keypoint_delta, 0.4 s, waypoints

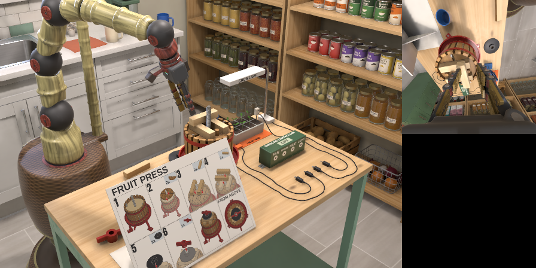R -52 646 1314, 26 95 16, -52 0 86, 42. Base. Camera 948, 0 50 87, 100 1 0

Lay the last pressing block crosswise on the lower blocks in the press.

R436540530493505421503502536 B500500500
